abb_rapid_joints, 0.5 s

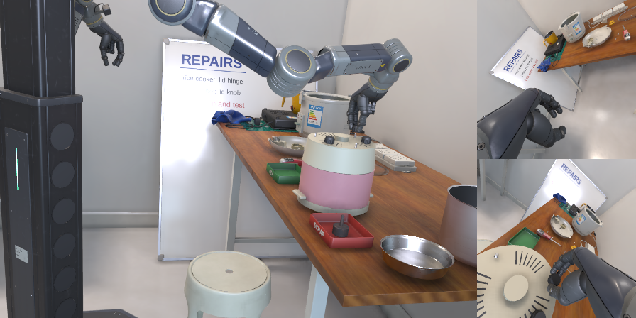R joints 60 68 -42 38 75 -88 -76, 526 -532 223, 0 0 -100, 75 66 0, 18, tips 15 30 124, 23 62 125, 6 64 125, -10 42 56, -22 41 51. L joints 60 33 -30 128 41 -115 -3, 385 310 314, 0 0 -100, -100 9 0, 23, tips 15 -28 124, 24 -66 126, 7 -66 125, -10 -40 66, -22 -39 60. Torso joints 638. Base. Camera -731 -883 460, 83 48 -28, 52 -85 9
T_ROB_R: MoveAbsJ [60.4,67.7,-41.9,37.6,74.5,-88.0,-75.7], vmax, fine, tool0;
T_ROB_R: g_MoveTo 18.2;
T_ROB_R: Set_thumb [15.3,30.1,123.9];
T_ROB_R: Set_index [23.3,62.3,125.1];
T_ROB_R: Set_middle [5.6,64.3,124.9];
T_ROB_R: Set_ring [-9.9,42.4,56.1];
T_ROB_R: Set_little [-21.8,41.5,50.8];
T_ROB_L: MoveAbsJ [60.1,33.3,-30.0,127.6,40.6,-115.4,-3.1], vmax, fine, tool0;
T_ROB_L: g_MoveTo 23.4;
T_ROB_L: Set_thumb [15.4,-27.8,124.2];
T_ROB_L: Set_index [24.1,-66.3,125.9];
T_ROB_L: Set_middle [6.5,-66.0,124.7];
T_ROB_L: Set_ring [-10.2,-40.0,66.1];
T_ROB_L: Set_little [-21.7,-38.6,59.8];
Set_torso [637.5];
Set_base [0.0,0.0,0.0];

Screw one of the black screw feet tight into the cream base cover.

T_ROB_R: MoveAbsJ [60.4,67.6,-41.9,37.6,74.4,-87.8,-75.7], vmax, fine, tool0;
T_ROB_R: g_MoveTo 2.8;
T_ROB_R: Set_thumb [15.3,41.3,120.9];
T_ROB_R: Set_index [22.5,57.2,124.1];
T_ROB_R: Set_middle [5.5,58.2,122.9];
T_ROB_R: Set_ring [-10.0,42.4,56.2];
T_ROB_R: Set_little [-21.3,41.1,51.1];
T_ROB_L: MoveAbsJ [60.0,33.3,-30.0,127.5,40.6,-115.4,-3.1], vmax, fine, tool0;
T_ROB_L: g_MoveTo 23.5;
T_ROB_L: Set_thumb [15.2,-27.6,124.2];
T_ROB_L: Set_index [24.1,-66.2,125.9];
T_ROB_L: Set_middle [6.6,-66.1,124.7];
T_ROB_L: Set_ring [-10.2,-39.9,66.0];
T_ROB_L: Set_little [-21.4,-38.6,59.9];
